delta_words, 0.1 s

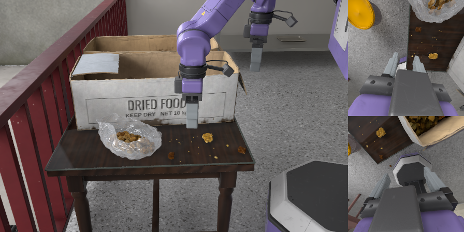R 255 309 980, 0 100 0, 27 0 96, 94. L 47 396 765, 1 100 0, 10 0 100, 43. Camera 1027, 0 45 89, 100 1 0

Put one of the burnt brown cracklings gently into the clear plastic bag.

R right 0 L left 42 down 43 away 33 ccw 3
